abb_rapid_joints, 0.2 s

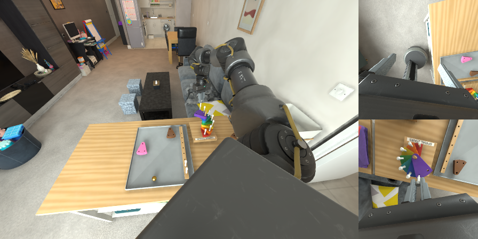R joints 109 52 -141 54 -78 32 -79, 478 -641 267, -17 4 -98, 25 97 0, 11. L joints 137 40 -125 120 -71 29 -170, 450 299 429, 0 0 -100, 44 -90 0, 110. Torso joints 917. Base. Head -45 45. Camera 108 -57 755, 50 -50 -71, -71 -71 0
T_ROB_R: MoveAbsJ [109.4,52.5,-140.9,53.8,-78.5,32.2,-79.3], vmax, fine, tool0;
T_ROB_R: g_MoveTo 11.5;
T_ROB_L: MoveAbsJ [137.3,39.8,-124.8,119.8,-71.0,29.3,-169.8], vmax, fine, tool0;
T_ROB_L: g_MoveTo 110.0;
Set_torso [916.6];
Set_base [0.0,0.0,0.0];
Set_head [-45.0,44.9];

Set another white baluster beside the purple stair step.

T_ROB_R: MoveAbsJ [108.6,52.5,-140.7,53.6,-77.8,32.2,-79.1], vmax, fine, tool0;
T_ROB_R: g_MoveTo 0.3;
T_ROB_L: MoveAbsJ [137.3,39.8,-124.9,119.7,-71.0,29.3,-169.8], vmax, fine, tool0;
